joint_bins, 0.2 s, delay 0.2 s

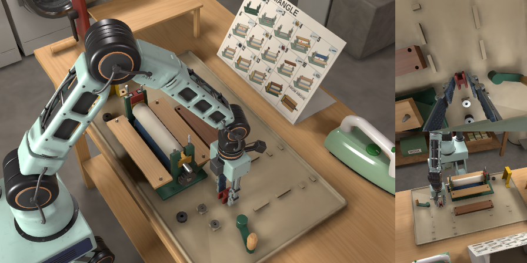R joints 14 32 -4 111 3 38 -20, 468 -139 37, 0 0 -100, -1 -100 0, 38. Torso joints 368. Base. Camera -9 -695 1112, 37 55 -75, 83 -56 0

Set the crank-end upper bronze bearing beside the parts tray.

123 122 123 124 130 140 145 70 128 128 128 128
